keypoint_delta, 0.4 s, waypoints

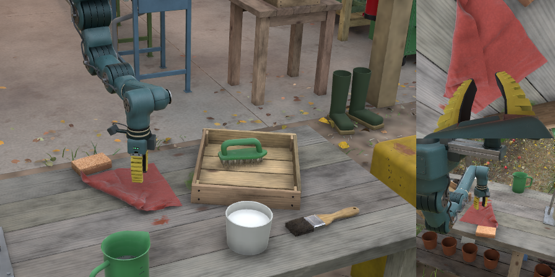R -176 933 1590, 0 100 2, 11 -2 99, 43. Base. Camera 983, 1 45 89, 100 -2 0

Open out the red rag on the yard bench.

R486540492495500506507500495
